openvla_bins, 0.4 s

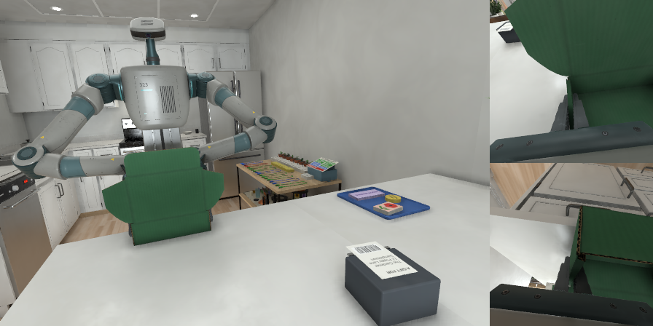R -345 215 789, 26 81 -52, 95 -12 28, 9. L -126 187 855, 26 81 -52, -95 12 -28, 9. Base. Camera 1325, -6 -97 -22

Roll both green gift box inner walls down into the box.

141 136 90 128 128 128 1 141 136 90 128 128 128 0 128 128 128
